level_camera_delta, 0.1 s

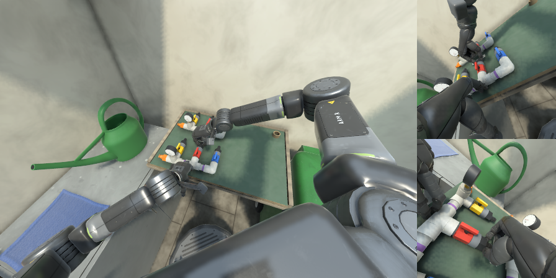R -38 560 436, 1 100 2, -93 0 38, 1, tips 8 36 123, 15 59 126, 7 45 62, -10 43 56, -22 42 51. L -90 560 249, 0 100 1, -14 1 -99, 96, tips 15 12 123, 24 -100 126, 6 -100 126, -10 -40 66, -21 -39 60. Base. Head -20 49. Camera 600, 0 76 65, 100 0 0

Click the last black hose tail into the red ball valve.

R491504478497497501499t510522492i505473488r500500500l500500500 L504501515499501500500t500500500i503471485m503469489r500500500l500500500 B500500500
